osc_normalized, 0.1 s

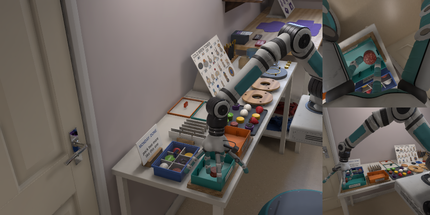R 379 554 102, -4 24 -97, 99 17 0, 157, tips 0 -119 127, 112 -37 129, 68 94 130, -11 23 156, -43 -13 147. Base. Camera -2 1631 988, 43 -77 -47, -89 -46 -6

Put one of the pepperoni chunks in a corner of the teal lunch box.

[-0.002, 0.001, -0.002, 0.000, 0.000, 0.000, -0.99, 0.000, 0.000, 0.000, 0.000, 0.000, 0.000, 0.000, 0.000, 0.000, 0.000, 0.000, 0.000, 0.000, 0.000, 0.000, 0.000, 0.000, 0.000]
